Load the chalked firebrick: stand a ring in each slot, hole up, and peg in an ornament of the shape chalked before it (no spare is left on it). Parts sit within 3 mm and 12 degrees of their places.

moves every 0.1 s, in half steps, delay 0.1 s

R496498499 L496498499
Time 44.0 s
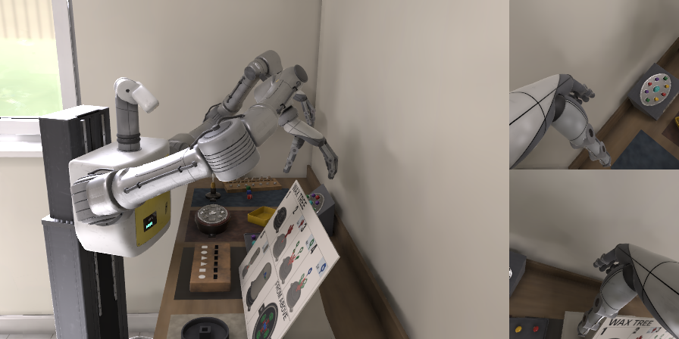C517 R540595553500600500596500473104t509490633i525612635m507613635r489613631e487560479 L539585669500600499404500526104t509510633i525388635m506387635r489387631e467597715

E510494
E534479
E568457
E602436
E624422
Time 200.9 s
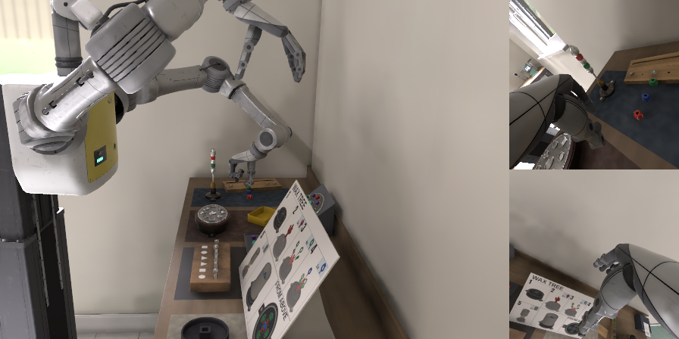C517 R508525502500600500600500493104t509490633i525612635m507613635r489613631e452508430 L493639655492600505590509457010t517468622i518430624m507453580r489457571e462545678

L508498576500460500500
L506498575500460500500
L504498574502462501500
L506500575502462501500
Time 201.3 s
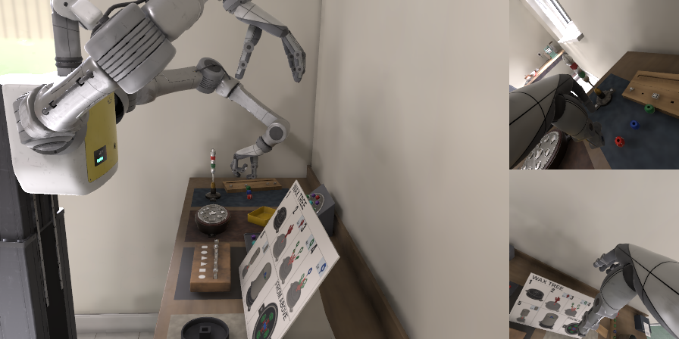C517 R508525502500600500600500493104t509490633i525612635m507613635r489613631e452508430 L495639671490599502598510484010t517468622i518430624m507453580r489457571e457547682

L506504575500460500500
L507508573500460500500
L504516574502462501500
L506528571503462499500
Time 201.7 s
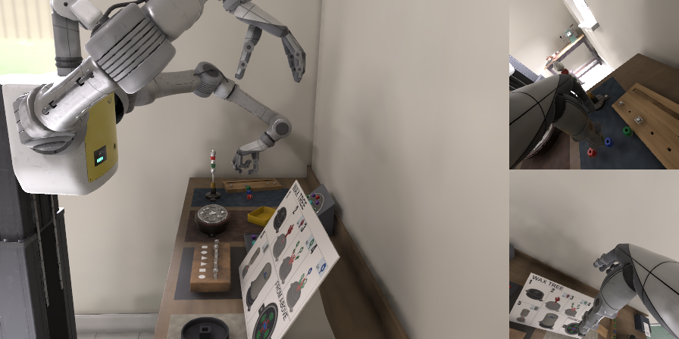C517 R508525502500600500600500493104t509490633i525612635m507613635r489613631e452508430 L497641687488599499599512512010t517468622i518430624m507453580r489457571e456554683

L504544561503468499500
L502554544501476498500
L500552522500488500500
L498540508
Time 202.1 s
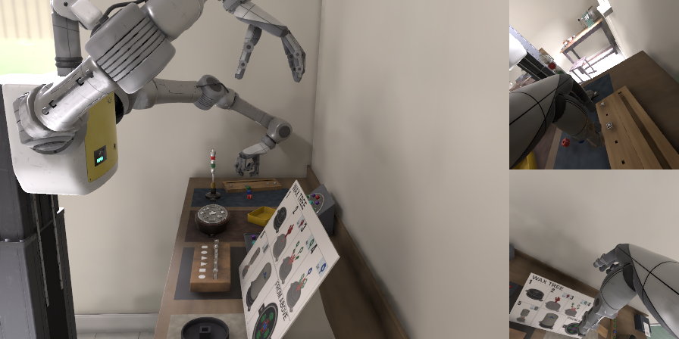C517 R508525502500600500600500493104t509490633i525612635m507613635r489613631e452508430 L498650699488599497594512533010t517468622i518430624m507453580r489457571e459567680

L498520499503500499500
L497504496
L497498496
hold
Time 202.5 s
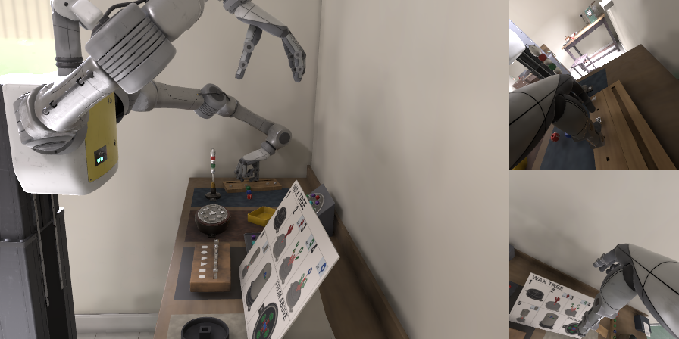C517 R508525502500600500600500493104t509490633i525612635m507613635r489613631e452508429 L498654699488599497593512534010t517468622i518430624m507453580r489457571e460569679

hold
hold
hold
L496496495
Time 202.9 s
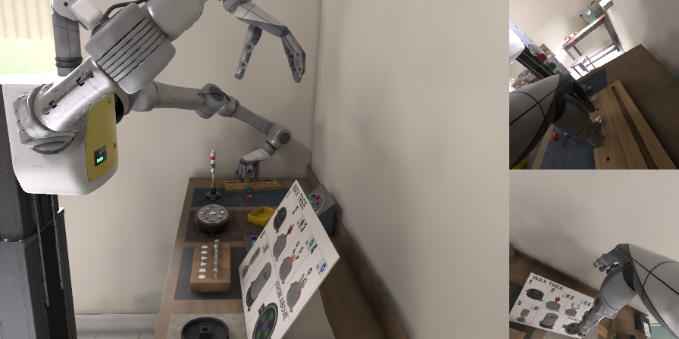C517 R508525502500600500600500493104t509490633i525612635m507613635r489613631e452508430 L498654699489599497593512534010t517468622i518430624m507453580r489457571e460569679

L495494493
hold
hold
hold
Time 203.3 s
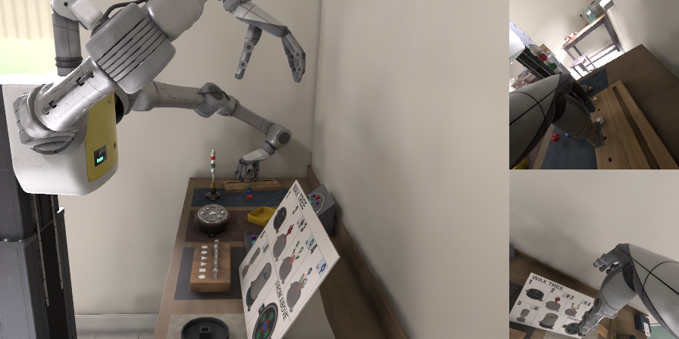C517 R508525502500600500600500493104t509490633i525612635m507613635r489613631e452508430 L498654699489599497594512533010t517468622i518430624m507453580r489457571e459569679

L498504499
L497510501
L498512499
L496508498
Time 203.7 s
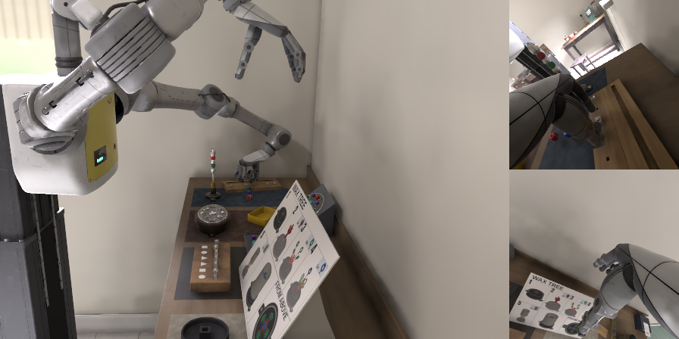C517 R508525502500600500600500493104t509490633i525612635m507613635r489613631e452508430 L498656699488599497593512534010t517468622i518430624m507453580r489457571e460571678

L496504498
L496502498
hold
hold
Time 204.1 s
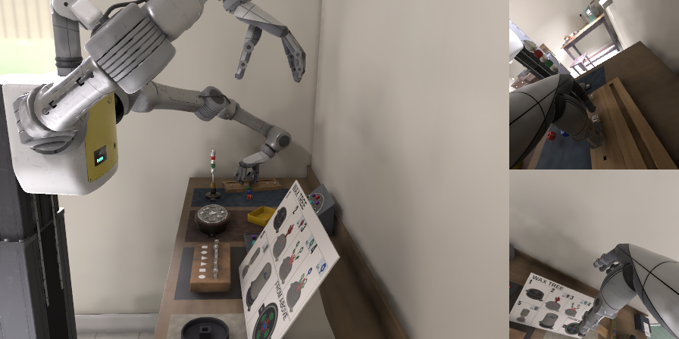C517 R508525502500600500600500493104t509490633i525612635m507613635r489613631e452508430 L498657699489599497593512533010t517468622i518430624m507453580r489457571e460572678

hold
L497498496
hold
hold
L496498498
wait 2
Lt500499500i500502500
Lt501495500i501505500
hold
Lt501495500i501505500
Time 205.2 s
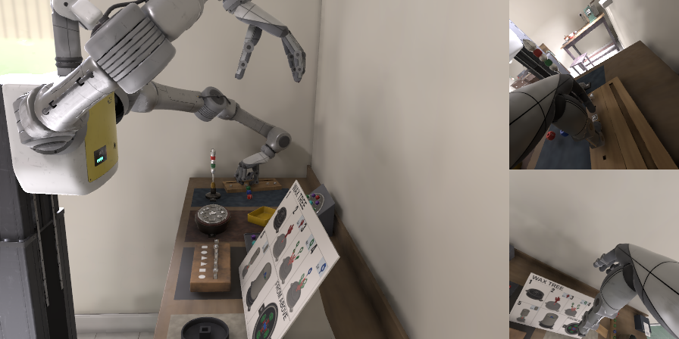C517 R508525502500600500600500493104t509490633i525612635m507613635r489613631e452508430 L498658699489599497594512533006t517466622i519433624m507453580r489457571e460572678

Lt501495500i500505500
Lt501495500i500505500
Lt501495500i500505500
Lt500499500i500501499
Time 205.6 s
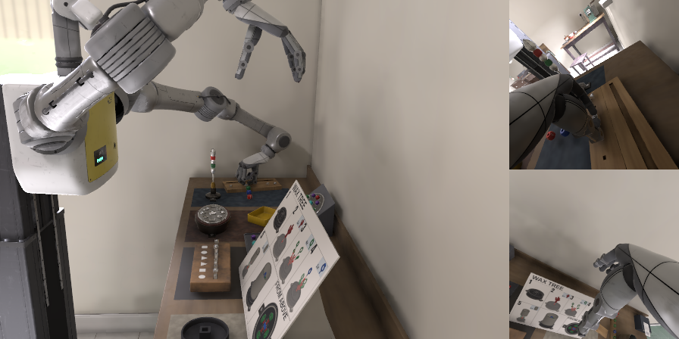C517 R508525502500600500600500493104t509490633i525612635m507613635r489613631e452508430 L498658699489599497594512533000t518460622i519438624m507453579r489457571e460572678

Lt500499499i500502498m500500499r500500499
Lm500500498r500500498
Lt500497499i500503499m500500497r500500497
hold
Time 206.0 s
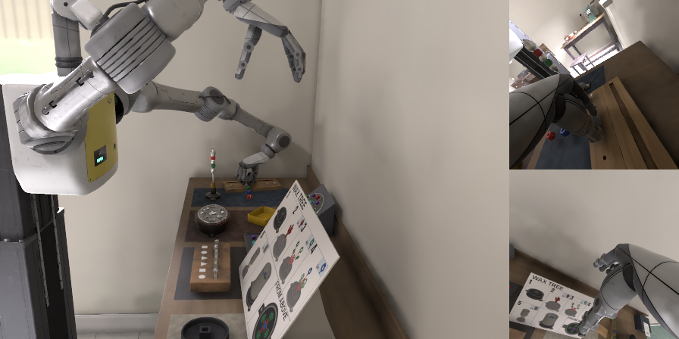C517 R508525502500600500600500493104t509490633i525612635m507613635r489613631e452508430 L498658699489599497594512533000t518460622i519438624m507453578r489457570e460572678

hold
hold
L496496498
hold
L496494498
